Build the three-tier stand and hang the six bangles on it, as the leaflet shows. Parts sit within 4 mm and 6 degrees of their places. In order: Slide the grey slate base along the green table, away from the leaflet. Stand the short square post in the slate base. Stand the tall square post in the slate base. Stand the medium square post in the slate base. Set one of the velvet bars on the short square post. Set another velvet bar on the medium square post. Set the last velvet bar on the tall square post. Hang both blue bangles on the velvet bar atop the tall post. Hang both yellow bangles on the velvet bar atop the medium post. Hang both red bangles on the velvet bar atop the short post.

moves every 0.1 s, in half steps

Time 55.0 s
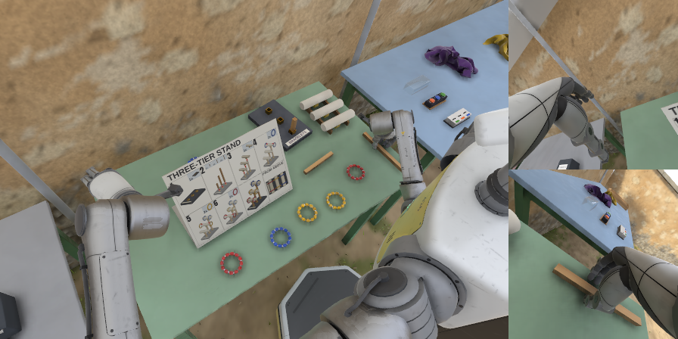C556 R638753456501600499584499554030t515527634i525574635m507574635r489574631e643727361 L420664340471593524571537440104t509510633i525388635m506387635r489387631e471631228

R502508499498498501500
hold
hold
Rt500504500i500498500m500499500
Rt500508499i499495499m500498499
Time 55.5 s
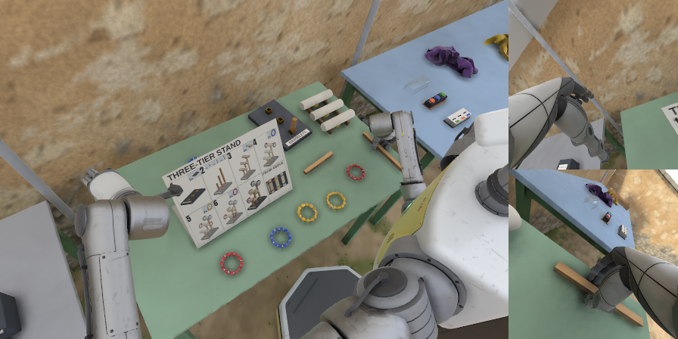C556 R638754456501600498584500554028t515529634i525574635m507573635r489574631e644727361 L420664340471593524571537440104t509510633i525388635m506387635r489387631e471631228

Rt500509498i499494499m500497499r500494500
Rt501514496i499491498m500495499r500493500
Rt501519494i499489497m499493498r500494500
Rt501515495i499491497r500497500
R504500500501500502500t500513496i499489497m500495499r500496499
